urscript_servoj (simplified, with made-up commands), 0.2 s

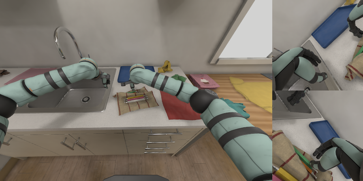R joints 84 24 -61 74 72 -87 79, 617 25 950, 0 -1 -100, 98 22 0, 14, tips 13 26 104, 18 51 105, 4 53 105. L joints 78 60 -61 97 83 -81 82, 607 186 987, 0 -9 -100, -100 0 0, 30, tips 13 -18 104, 18 -61 105, 4 -61 105. Torso joints 233. Base. Head 0 35. Camera 155 1 1362, 73 0 -68, 0 -100 0
right: servoj([1.4574, 0.4189, -1.0571, 1.2956, 1.2506, -1.5261, 1.3795])
right: rq_move(211)
right: set_thumb([0.013, 0.026, 0.104])
right: set_index([0.018, 0.051, 0.105])
right: set_middle([0.004, 0.053, 0.105])
left: servoj([1.3689, 1.0426, -1.0651, 1.6857, 1.4415, -1.4085, 1.4381])
left: rq_move(161)
left: set_thumb([0.013, -0.018, 0.104])
left: set_index([0.018, -0.061, 0.105])
left: set_middle([0.004, -0.061, 0.105])
set_torso([0.233])
set_base([0.000, 0.000, 0.0000])
set_head([0.0000, 0.6109])

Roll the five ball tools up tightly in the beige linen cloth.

right: servoj([1.4483, 0.4137, -1.0622, 1.2975, 1.2379, -1.5189, 1.3846])
right: rq_move(227)
right: set_thumb([0.013, 0.031, 0.103])
right: set_index([0.018, 0.048, 0.104])
right: set_middle([0.004, 0.052, 0.104])
left: servoj([1.3696, 1.0423, -1.0652, 1.6859, 1.4419, -1.4093, 1.4391])
left: rq_move(159)
set_base([0.000, 0.000, 0.0002])
